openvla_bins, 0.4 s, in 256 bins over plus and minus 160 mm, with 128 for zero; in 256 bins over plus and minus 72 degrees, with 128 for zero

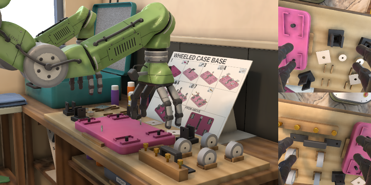R 43 67 1043, -1 98 18, -68 -14 72, 109, tips 18 -63 147, 18 63 147, -18 63 147, -18 -63 147. L -197 -15 1452, 0 98 18, -65 -14 75, 109, tips 18 62 147, 18 -62 147, -18 -62 147, -18 62 147. Base. Camera 404, 0 -98 -19

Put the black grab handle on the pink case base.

147 143 131 129 53 114 170 128 134 128 128 116 128 128 116 128 128 140 128 146 128 169 128 128 128 169 128 122 128 128 139 128 128 139 128 128 117 128 128 128 128
